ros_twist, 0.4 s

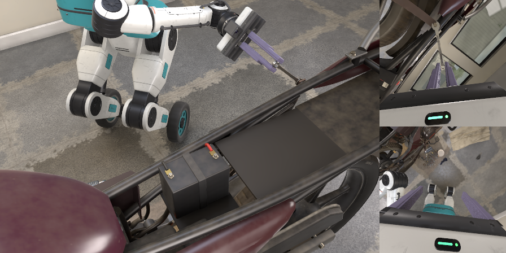R 373 10 1042, 0 0 -100, 0 -100 0, 128. L 347 647 848, 69 72 -2, -50 49 71, 15. Camera 1054 698 1354, -65 -25 -72, -31 95 -5

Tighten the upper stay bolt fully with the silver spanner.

right_twist: {linear: {x: 0.000, y: 0.000, z: 0.000}, angular: {x: 0.00, y: 0.00, z: 0.00}}
right_gripper: {position: 0.128}
left_twist: {linear: {x: 0.022, y: -0.022, z: -0.037}, angular: {x: 0.33, y: 0.31, z: 0.00}}
left_gripper: {position: 0.000}
